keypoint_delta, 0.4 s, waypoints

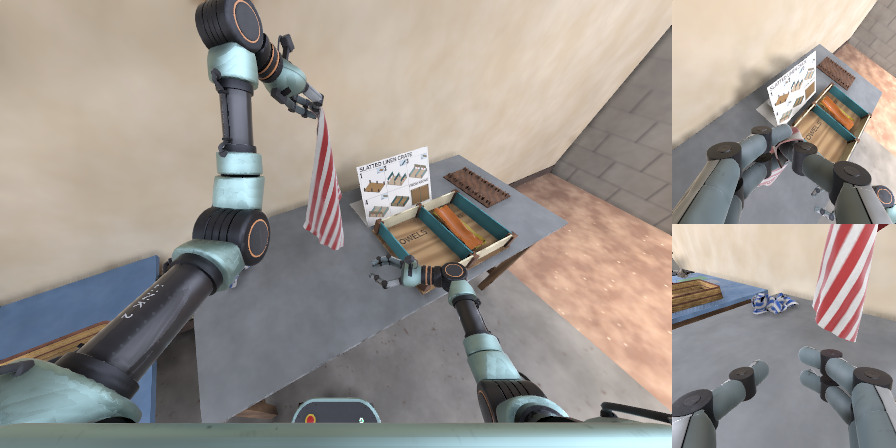R 133 667 389, -90 31 29, 31 0 95, 27, tips 0 -22 145, 12 21 147, -12 22 147. L -55 219 570, 43 71 56, 88 -21 -42, 0, tips 0 4 144, 12 -1 146, -12 0 146. Base. Head 0 48. Camera 852, 0 74 67, 100 0 0

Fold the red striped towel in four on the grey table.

R500500500t500500501i500500500m500500499 L505492517483518489485511494t500473482i500522486m500522486 B500500500
